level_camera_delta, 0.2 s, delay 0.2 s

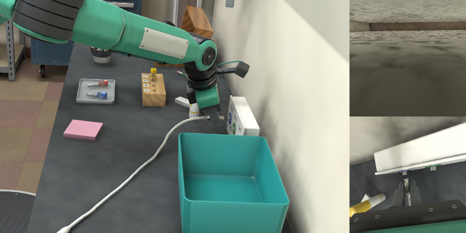R 136 573 1217, 32 90 31, 8 30 -95, 12. L 168 338 1466, 0 100 0, -11 0 -99, 110. Camera 1424, 3 43 90, 100 -7 0

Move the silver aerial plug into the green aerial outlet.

R501500500500500500488 L502501501500500500500
